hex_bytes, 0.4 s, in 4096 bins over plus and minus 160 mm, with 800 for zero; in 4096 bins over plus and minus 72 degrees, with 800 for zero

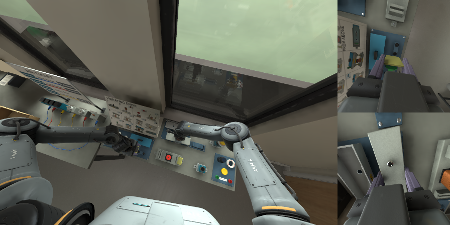R 76 941 133, 0 100 0, -25 0 -97, 58. L -222 816 44, 14 99 -8, -27 -4 -96, 49. Base. Head 8 69. Camera 967, 0 93 36, 100 0 0

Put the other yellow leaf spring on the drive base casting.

8008008008008008007DEC637A78E47D476B7F2950800800800800800
